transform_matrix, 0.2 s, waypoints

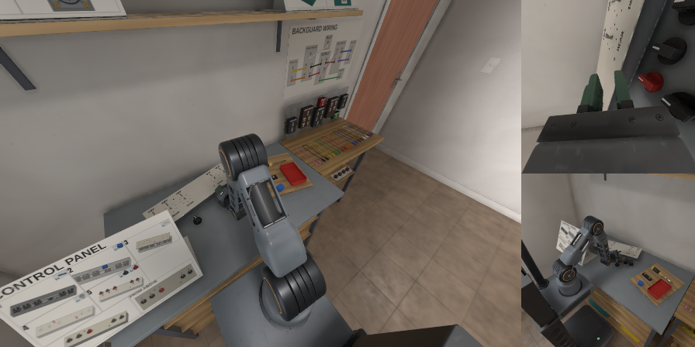R 563 -8 98, 95 8 -29, -22 -47 -85, 22. Base. Camera 8 122 750, 59 -39 -71, -54 -84 0
matrix: 0.208 -0.216 0.954 0.563 -0.876 -0.475 0.084 -0.008 0.435 -0.853 -0.287 0.098; gripper: 0.022
base: 0.000 0.000 0.000

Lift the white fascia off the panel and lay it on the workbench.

matrix: 0.239 -0.055 0.970 0.550 -0.961 -0.157 0.228 0.043 0.139 -0.986 -0.090 0.078
